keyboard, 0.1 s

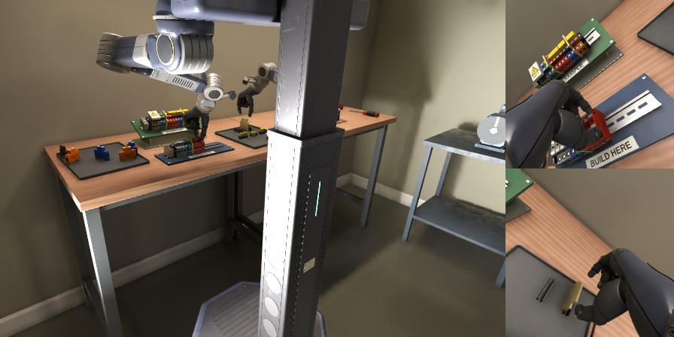R -28 324 1465, -3 100 3, -70 -4 72, 33, tips 15 13 124, 16 79 125, 6 44 74, -10 40 66, -22 39 60. L -196 349 1138, -4 100 2, 64 5 -77, 11, tips 15 -28 124, 16 -64 126, 6 -44 67, -10 -41 60, -21 -40 55. Base. Camera 1235, 1 39 92, 100 -3 0

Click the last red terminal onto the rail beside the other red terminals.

L> f4 x11 thumb 0 5 2 index 0 -5 2 middle 0 0 -1
